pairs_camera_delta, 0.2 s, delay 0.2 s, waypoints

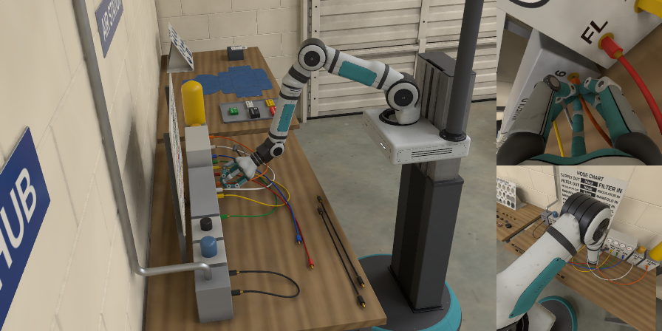R -98 71 2040, -81 59 5, 58 78 22, 6, tips 0 -11 141, 11 -5 143, 9 7 142, -8 7 142, -11 -5 143. Base. Camera 1118, -5 -87 -49

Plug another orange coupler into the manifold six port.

position x=-11 y=+0 z=-2 rotation rx=+0.0 ry=+0.0 rz=+0.2 grip=+9 thumb thumb_x=+0 thumb_y=+16 thumb_z=-13 index index_x=-30 index_y=+11 index_z=-27 middle middle_x=-20 middle_y=-23 middle_z=-27 ring ring_x=+21 ring_y=-24 ring_z=-27 little little_x=+31 little_y=+11 little_z=-28 | base forward=+0 left=+0 turn_left=+0.0
